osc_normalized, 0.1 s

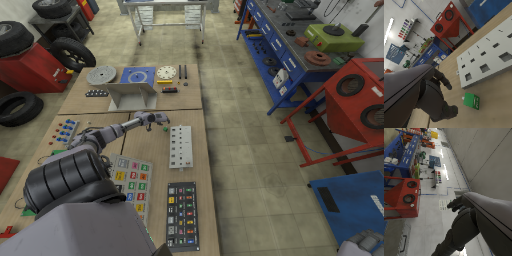R 509 -376 1270, 72 -62 -30, 67 53 52, 96, tips 15 -12 123, 26 105 124, 5 106 125, -16 106 122, -40 102 103. L 365 591 904, 17 15 -97, -95 31 -11, 23, tips 15 -20 125, 23 -73 126, 5 -44 74, -11 -40 66, -27 -38 59. Base. Camera 201 51 1763, 31 38 -87, 78 -63 0

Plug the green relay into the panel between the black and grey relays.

[0.000, 0.000, 0.000, 0.000, 0.000, 0.000, -1.00, 0.000, 0.000, 0.000, 0.000, 0.000, 0.000, 0.000, 0.000, 0.000, 0.000, 0.000, 0.000, 0.000, 0.000, 0.000, -0.013, -0.016, -0.001, 0.051, -0.039, -0.104, 0.53, 0.000, 0.000, 0.000, 0.000, 0.000, 0.000, 0.000, 0.000, 0.000, 0.000, 0.000, 0.000, 0.000, 0.000, 0.000, 0.000, 0.000, 0.000]
